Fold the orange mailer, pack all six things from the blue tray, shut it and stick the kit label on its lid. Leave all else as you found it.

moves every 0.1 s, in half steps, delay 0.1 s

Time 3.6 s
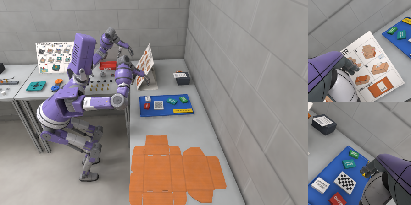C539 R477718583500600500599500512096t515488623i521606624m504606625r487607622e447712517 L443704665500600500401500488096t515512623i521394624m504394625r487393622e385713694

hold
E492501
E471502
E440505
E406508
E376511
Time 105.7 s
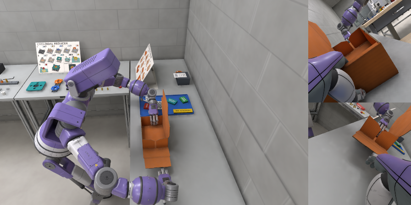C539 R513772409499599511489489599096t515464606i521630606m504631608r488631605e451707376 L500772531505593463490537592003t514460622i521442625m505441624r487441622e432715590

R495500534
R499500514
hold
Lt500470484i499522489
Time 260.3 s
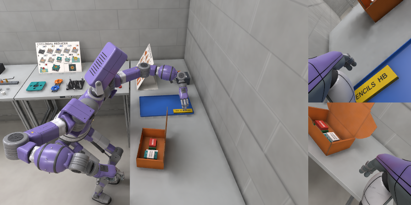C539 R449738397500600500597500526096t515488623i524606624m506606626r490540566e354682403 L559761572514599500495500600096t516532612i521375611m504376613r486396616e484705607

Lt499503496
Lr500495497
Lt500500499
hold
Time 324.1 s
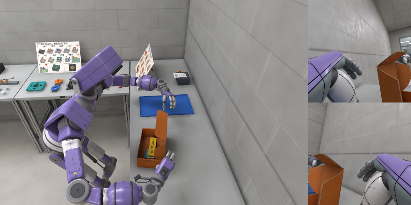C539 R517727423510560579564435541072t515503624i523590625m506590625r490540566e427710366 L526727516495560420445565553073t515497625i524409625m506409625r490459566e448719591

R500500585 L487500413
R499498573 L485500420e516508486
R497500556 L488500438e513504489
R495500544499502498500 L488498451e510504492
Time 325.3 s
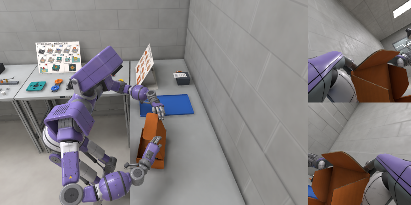C539 R503732444538552577528415544074t515502624i523592625m506590625r490540566e412723369 L508731495520554418478584550073t514497624i524409625m506409625r490459566e434734586

R456536501496498455500 L455534506493502453500e435550469
R457538494497498463500i501498500 L459536509495502459500
R461538487499498479500 L464536518497500474500t501500500
R460542479499500492500t501501501 L465540528498500488500
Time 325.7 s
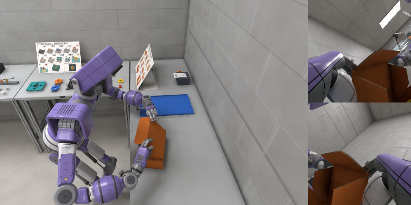C539 R494739443549543576506412546073t515503624i524592625m506590625r490540566e403730374 L500738498534543417503588547072t515496624i524409625m506409625r490459566e422742581

R467536480i500497500 L467536527
R474528488t500499500i500496501 L472534521t500501500
R485516495t500499500 L483524511
R493508498 Li500502500
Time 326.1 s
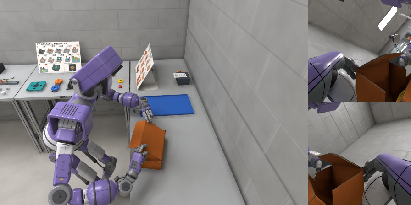C539 R489744441550543575505412547072t515503625i524590626m506590625r490540566e397730374 L495744502534542416504588546074t515497624i524407625m506409625r490459566e414743580

Li500503500
Li500504500
L501500502501500497500i500504500
hold
Li500504501
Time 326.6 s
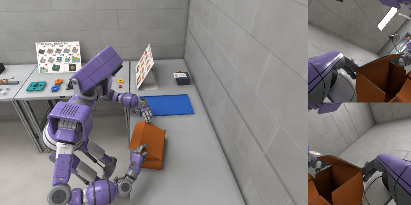C539 R488745441550543576505412547073t515502625i524589626m506590625r490540566e397730374 L495744502535543417504588547074t515497624i524408625m506409625r490459566e414743580

Ri500500499 Li500504501
hold
Li500505500
Ri500501500
hold
R499494498 L500502500503502501500
R495474491 L506502498510506503500
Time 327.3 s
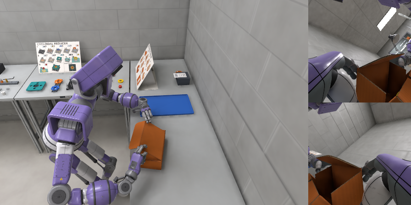C539 R489745440550543575505412547073t515502625i524590625m506590625r490540566e397730374 L495744502535543416504588547073t515497624i523409625m506409625r490459566e414743580

R486452486500500504500 L511500494517510505500
R467434491498498511500 L514500491524514506500
R449430502496498518500 L515498488528518507500i501503501
R437430513494498524500e457404458 L517498487531518508500e572454529
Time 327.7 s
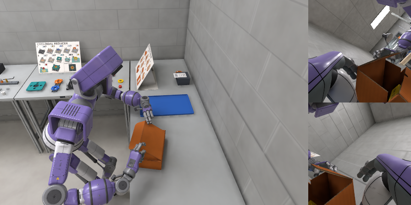C539 R484734439547546575510413548073t515502625i524590625m506590625r490540566e392717366 L497745501526554420505582557072t515497624i523411625m506409625r490459566e425737585

R437438525495498525500 L519500489531516508500e572458520
R452452548496496523500 L522506490526514507500i501502500e565468508
R474474563497496516500 L524510491521512505500
R496494570501498508500 L527514492514508503500i500502500
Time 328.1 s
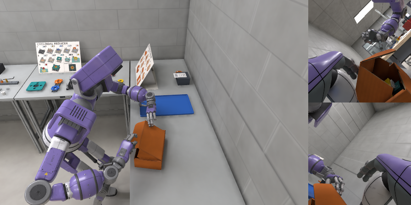C539 R472723446537557574523418552073t515502625i524590625m506590625r490540566e390703361 L500746499514570430509570571073t515497624i524410626m506409625r490459566e438731587

R509508571501500504500e547538506 L530518493i500502500
R515512575e551562517 L528520494
R515512593e567570524 L528520496502500499500i500502500
R513512604e584562526 L529520498
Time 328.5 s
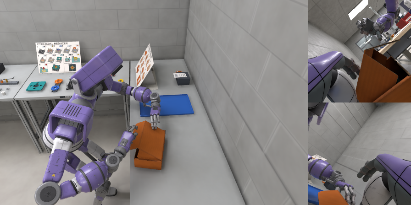C539 R474725461535558574526418552073t515502625i524590625m506590625r490540566e401713364 L506749498512573433510567574073t515497624i524409625m506409625r490459566e443732583

R510516596e587544523 L523518498502500499500
R507522576e574528522 L514510497
R508534546e543530523 L506504498i499503500
R516542520e511538524 L502502499
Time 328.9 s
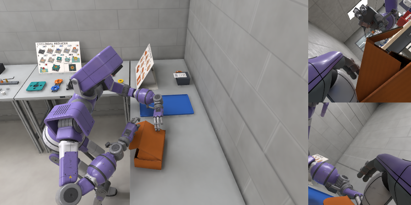C539 R475728479535557574525418551073t515502625i524590625m506590625r490540566e415721369 L510752497512574433510566574073t515497624i524409625m506409625r490459566e446733581

R527546505e499542526
R537540497e499538526 Li500503501
R539532496t498500499
R535522496t497499499 Li501501501
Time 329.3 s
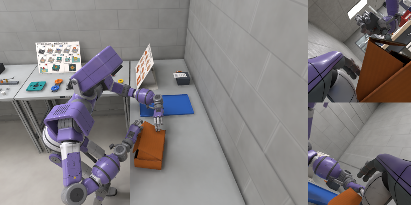C539 R481737480535557574525418551072t518504625i524590625m506590625r490540566e415729373 L510752497512574434510566575072t515497624i523411626m506409625r490459566e446733581

R523512498t496499499 Li501500500
Rt495498499
Li501499499
R502500499t494499500
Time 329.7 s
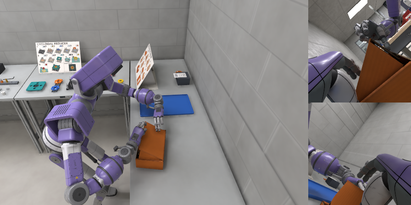C539 R485739479535557574526418551072t517503624i524590625m506590625r490540566e416730375 L510752497512574433510566575072t515497624i523411626m506409625r490459566e446733581

hold
R502504499t494499500 L498502501502500499500
R499508498499498498500t495499500 L498502501504498500500
R497514499 L496504501504498500500
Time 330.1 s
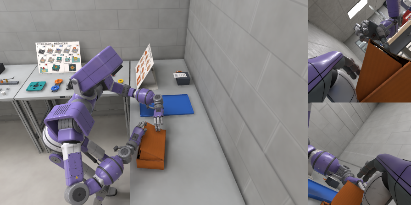C539 R485739479535557574526418551072t515503624i524590625m506590625r490540566e416730375 L510752497512574434510565575073t515497624i524409625m506409625r490459566e445733581

R497516499 L496504500504498499500
R497514499500498500500 L494506500506498498500i501501501
R496512500 L494506500506498500500
R496510500499498498500 L494506500506500500500
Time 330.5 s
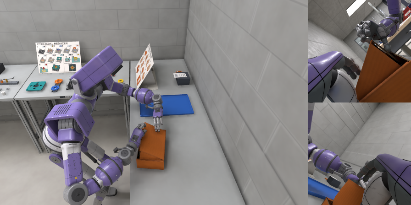C539 R484742479534557574525418552073t514503624i524590625m506590625r490540566e414732376 L509753498514576437509563578074t515497624i523408625m506409625r490459566e445732583

R491504499 L493508498506500500500i501502500
R481498501 L491510499508500499500i501503500
R473490502 L490512502510502498500
R466482495502502499500t499501500 L490512502510502498500
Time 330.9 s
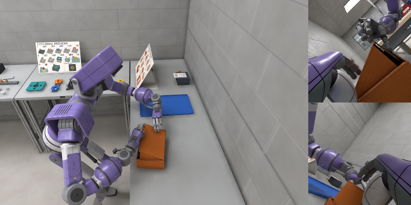C539 R481742479534557574524418552074t512502624i524590625m506590625r490540566e411731375 L508754498515579440508559580074t515497624i523407625m506409625r490459566e444731584

R470480481503506501500t503501500 L494514500508500499500i502505501
R485478454505514502500 L494514500508500499500i502506501
R505480428508522504500t503501500 L492514501510502498500i502507501
R518480410510528505500 L494514500510502498500
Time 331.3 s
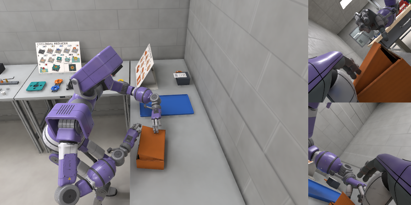C539 R477738473539556573529417548073t514503624i524590625m506590625r490540566e400728372 L507756498515582444509555583074t515497624i524407625m506409625r490459566e444730585

R522478404510530505500t501500500 L494514500i501507501
R525476399512532504500 L496514501506500500500
R526474397512534504500e425496517 L498514501
R530476402512536504500e441500520 L498512501i500506500
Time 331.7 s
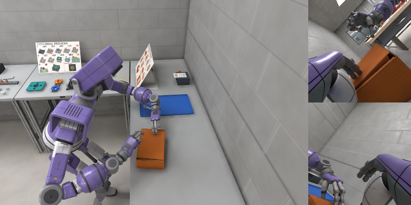C539 R482733452552552568540415534072t515503624i524590625m506590625r490540566e384726373 L506758499515584448509551585073t515497624i524409626m506409625r490459566e444730585

R541480408510536505500e462506518 L498512501
R562490413513538506500
R582500416515540505500
R594506420515542505500
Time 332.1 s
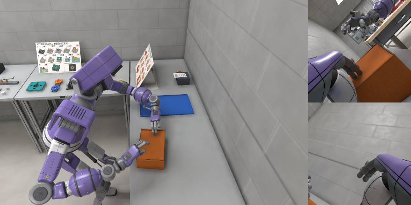C539 R492730433566549557550415516072t515503624i524590625m506590625r490540566e381729377 L506759499515584448509551585073t515497624i524409625m506409625r490459566e444730585

R597508423513542506500
R599510423513542506500
R604510423513542506500
R602510424513542506500
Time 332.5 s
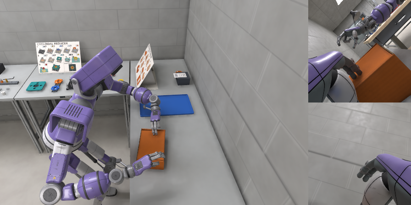C539 R512731416578547541555417493072t515503624i524590625m506590625r490540566e393736380 L506759499515584448509551585073t515497624i524409625m506409625r490459566e444730585

R601508426515542505500
R601510426515542507500
R601510426514542508500e591524532 Li500505500
R589508435511538507500e585518533
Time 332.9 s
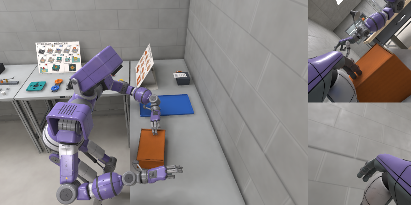C539 R534733400585548522553421468072t515503624i524590625m506590625r490540566e410742386 L506759499515584448509551585073t515497624i524409625m506409625r490459566e444730585

R573504450508530504500e572514533
R543502473505518502500
hold
hold
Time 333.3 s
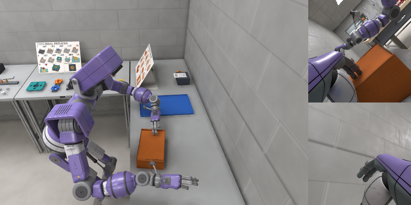C539 R546734391586550509548425455072t515503624i524590625m506590625r490540566e420744390 L506759499515584448509551585073t515497624i524409625m506409625r490459566e444730585

R501500502
Rt500503500i500496500m500497500 Lt500497500i500504501m500503500
R500500500t500509500i500490500m500492500 L501492502t500492500i500502500m500508500
R500498500t500513500i500487500m500488500 L498476501504500500500t500488500m500500499
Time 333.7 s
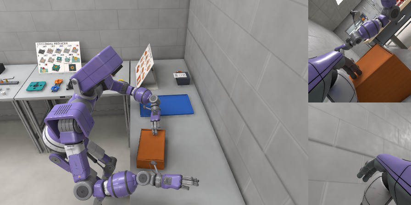C539 R546734391586550509548425455066t515506624i524586625m506587625r490540566e420744390 L506759499515584448509551586069t515495624i524410625m506412625r490459566e444730585

Rt500512500i500487500m500488500 L494456500505498502500t500488500i500499500m500498500
R498496501t500511500i500489500m500488500 L483440500507494506500t500489500i500498500
Rt500508500i500495500m500495500 L469428503511488513500t500490500i500499500
R498498501t500502500i500497500m500495500 L455422504515484518500t500491500e500430547
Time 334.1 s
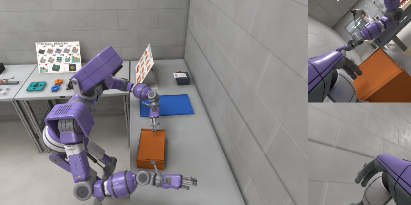C539 R546734391586550509548425455038t515520624i524572625m506573625r490540566e419744390 L502748499513588454503546589056t515481624i524410625m506410625r490459566e445723590

R498498501t500502500i500499500 L448422504518480521500t500491500
R498496501t500503500i500497500 L452434503516482520500t500491500
Rt501516497i499491499m500492498r500500498 L467452502512486515500t500501500i500503501m500502500
R500500500500502500500t500503500i500499500m500498500r499500500 L482476502506492511500t500497498i500507500m500506499r500500498
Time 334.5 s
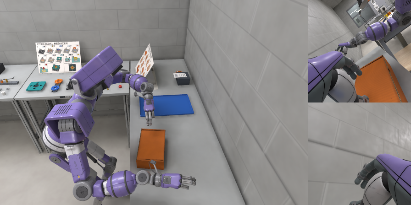C539 R545733391586549509548425455030t515525624i524569625m506570625r490540566e419743389 L493735500507594466487535593047t515471625i524410625m506410625r490459566e445710597

R500500500t500498500i500502500m500501500r499500500 L494492500t500499500i500505500m500505500r500501500
Rm500504501r500500501 Lt500499500i500509500m500508500
Li500511500m500512500r500500501
L500500500t500499500i500512500m500512500
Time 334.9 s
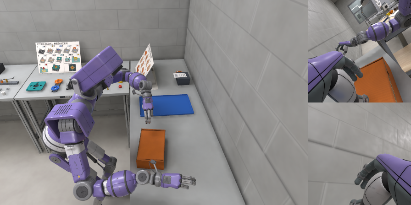C539 R545733391587549508547424455032t515523624i524570625m506570625r490540566e419744390 L492734500505594466485534593037t515472624i524421626m506419625r490460566e445709597

Li500512500m500512500
Li500513500m500512500
Re499492492 Lt500498500i500506500m500511500
Re499480475 Li500506500m500505500
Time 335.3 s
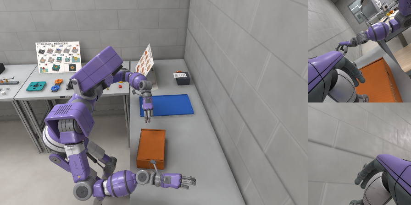C539 R545733391586550508547425455033t515523624i524571625m506570625r490540566e419743389 L492733500505594466485534593020t515470624i524435626m506435625r490460566e445709598

Re501468461 Li500503499
Re502460454 Lt500492498i499507499m500503499r500500498
Re503452452 Lt500501500i500501500m500501500r501500500
Re506448453 Lt500496499i499503500m500504499r500500499
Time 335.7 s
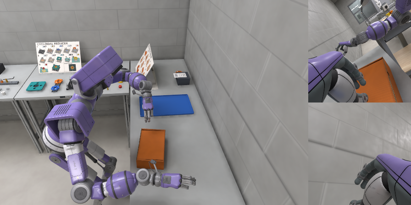C539 R545733391587549508547424455033t515523624i524571625m506570625r490540566e420736381 L492733500505594466485534593011t515465623i523440625m506438625r490460565e445709598

Re509446456 Lt500503501i500498500m500500501r500500501
Re513444459
Re514444463
Re517442466 Lm500499500
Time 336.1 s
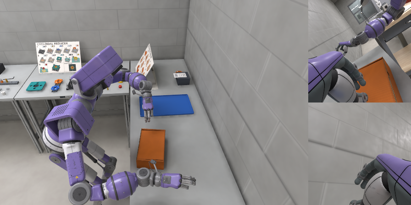C539 R545733391587549508547424455033t515523624i524571625m506570625r490540566e422724372 L492734500505594466485534593015t515468624i523439625m506438626r490460566e445709597

Re517444472
Re519446476
Re518448480
Re520452484
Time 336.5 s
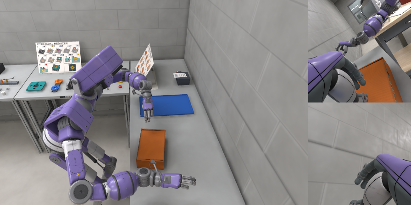C539 R545733391587549508547424455033t515523624i524571625m506570625r490540566e426713367 L492734500505594466485534593015t515468624i523438625m506438626r490460566e445709597

hold
hold
hold
hold
B500502503
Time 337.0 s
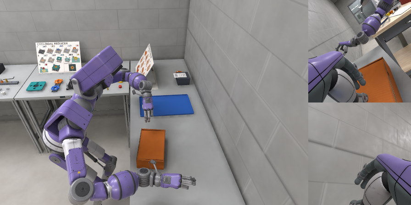C539 R545733391587549508547424455033t515523624i524571625m506571625r490540566e427710366 L492734500505594466485534593015t515468624i523438625m506438626r490460566e445709597

R500500500 B500506511
B499512523
B499519535
B499525546
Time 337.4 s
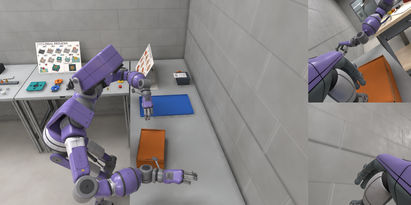C539 R551733404586549513550425457033t515523624i524571625m506571625r490540566e434710373 L491733510507594467479534592015t515468624i523438625m506437626r490460566e439709605

B498530555
B497533561
B497536566
B497536568
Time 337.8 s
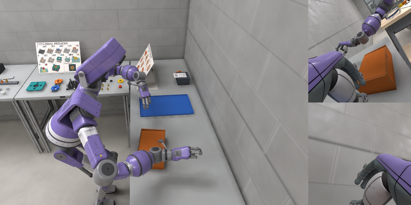C539 R562733446582549528557425467033t515523624i524571625m506571625r490540566e453710395 L485733540513594468464534587015t515468624i523438625m506437626r490460566e417709624

B497536567
B497535565
B498532560
B498527551
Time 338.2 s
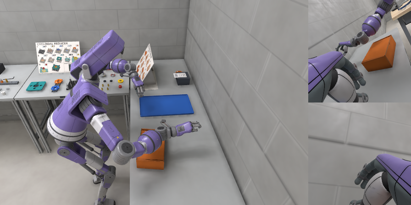C539 R566733493576549542562424478033t515523624i524571625m506571625r490540566e468710422 L473734572519594471449534579015t515468624i523438625m506437626r490460566e391709641

B499522542
B499516531
B499510520
B500505509
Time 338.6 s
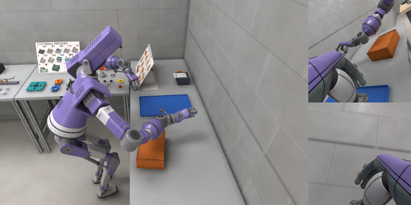C539 R565733517571550549564424484033t515523624i524571625m506571625r490540566e474710438 L465734586521594473441534573015t515468624i523438625m506438626r490460566e376709648

B504505510
B508509522
B513517539
B517523553
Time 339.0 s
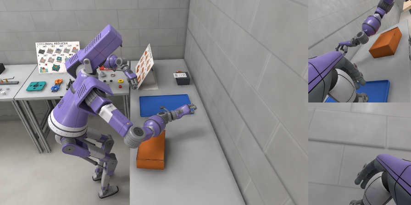C539 R567733531568549554564425488033t515523624i524571625m506571625r490540566e480710447 L462733595523594475437534570015t515468624i523438625m506437626r490460566e370709651

B520529564
B522532571
B524534576
B523534576
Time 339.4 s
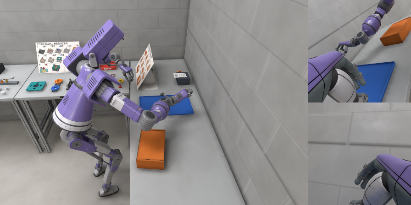C539 R564733583556549566566425501033t515523624i524571625m506571625r490540566e496710483 L449734624527594480424534556015t515468624i523438625m506437626r490460566e348709661

B522533574
B521531568
B518526558
B515520545
